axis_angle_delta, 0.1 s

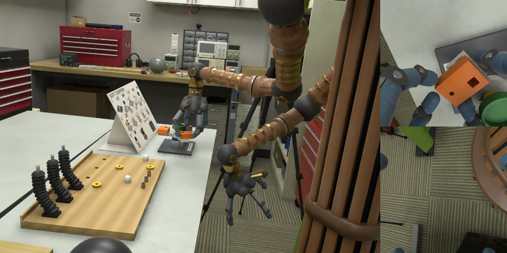R 361 16 620, 5 -52 -85, -13 84 -52, 195, tips 0 -110 179, 109 0 179, 0 109 179, -109 0 179. L 682 116 843, 1 0 -100, 13 99 0, 71, tips 0 70 178, 25 0 178, 0 -21 178, -44 1 177. Base. Camera -601 907 1311, 82 -50 -28, -50 -86 7

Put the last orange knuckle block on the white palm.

right position: 0.0 0.0 0.0; rotation: -0.98 0.18 -0.01 0.1; index: 0.0 0.0 0.0; middle: 0.0 0.0 0.0; ring: 0.0 0.0 0.0
left position: 0.0 0.0 1.8; rotation: -0.45 0.19 0.87 0.2; gripper: 7.1; thumb: 0.0 0.0 0.0; index: 0.0 0.0 0.0; middle: 0.0 0.0 0.0; ring: -0.6 -0.2 0.0
base: 0.0 0.0 0.0
